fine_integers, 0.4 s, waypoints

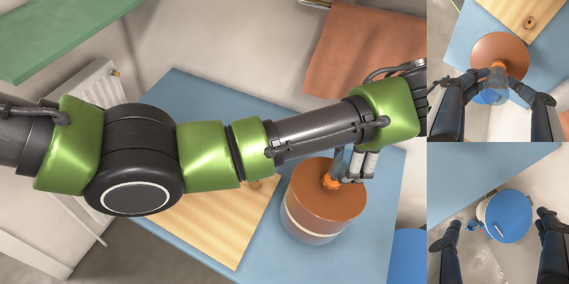R 667 -324 98, 42 25 -87, 91 -13 40, 126, tips 0 -75 146, 12 74 147, -12 74 147. L 665 -50 250, -5 -4 -100, 64 76 -6, 26, tips 0 21 144, 12 -22 146, -12 -21 146. Camera 294 -114 696, 38 48 -79, 77 -64 -2
66697,-32429,9751,21582,19957,7500,12610,0,-7490,14557,1152,7368,14672,-1151,7368,14672,66466,-4972,25014,-10698,-29210,794,2564,0,2131,14367,1152,-2181,14597,-1151,-2106,14586

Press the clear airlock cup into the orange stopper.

66678,-32418,9763,21579,19958,7499,12610,0,-7483,14560,1152,7360,14675,-1152,7360,14675,66448,-4918,23727,-10705,-29210,801,1103,0,-815,12920,1151,470,13497,-1152,441,13501
